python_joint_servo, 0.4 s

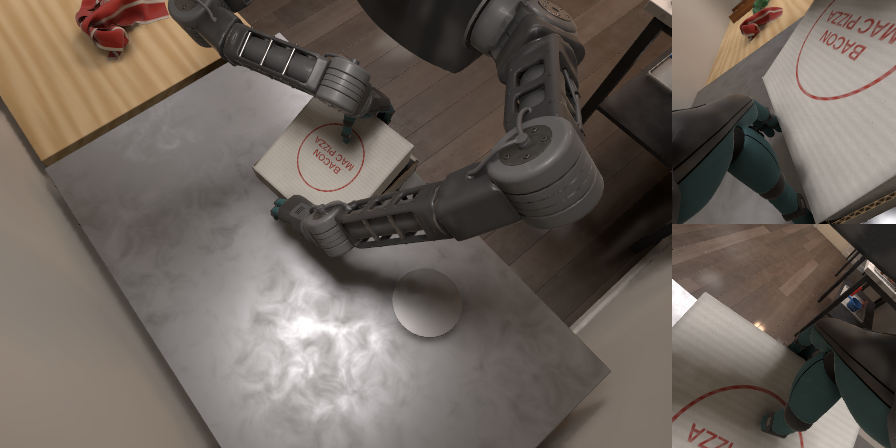R joints 71 8 -84 114 -79 94 103, 224 61 946, 16 2 -99, -98 -7 -16, 67, tips 15 7 124, 21 89 125, 4 88 126, -13 88 122. L joints -62 146 29 111 -13 19 94, 437 123 861, -1 0 -100, -7 100 0, 96, tips 15 12 123, 21 -103 124, 4 -106 125, -13 -107 122. Torso joints 335. Base. Camera 649 450 1782, -26 -29 -92, -74 67 0
right.servo_j([1.231, 0.145, -1.475, 1.997, -1.384, 1.643, 1.800])
right.gripper.move(0.067)
right.move_thumb(0.015, 0.007, 0.124)
right.move_index(0.021, 0.089, 0.125)
right.move_middle(0.004, 0.088, 0.126)
right.move_ring(-0.013, 0.088, 0.122)
left.servo_j([-1.083, 2.550, 0.499, 1.931, -0.230, 0.326, 1.637])
left.gripper.move(0.096)
left.move_thumb(0.015, 0.012, 0.123)
left.move_index(0.021, -0.103, 0.124)
left.move_middle(0.004, -0.106, 0.125)
left.move_ring(-0.013, -0.107, 0.122)
torso.move(0.335)
base.move(0.000, 0.000, 0.000)

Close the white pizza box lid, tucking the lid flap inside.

right.servo_j([1.219, 0.147, -1.547, 2.026, -1.498, 1.597, 1.823])
right.gripper.move(0.064)
right.move_thumb(0.015, 0.006, 0.125)
right.move_index(0.021, 0.086, 0.125)
right.move_middle(0.004, 0.086, 0.125)
right.move_ring(-0.013, 0.087, 0.122)
left.servo_j([-1.083, 2.550, 0.499, 1.930, -0.231, 0.327, 1.636])
left.move_index(0.022, -0.097, 0.126)
left.move_ring(-0.012, -0.106, 0.122)
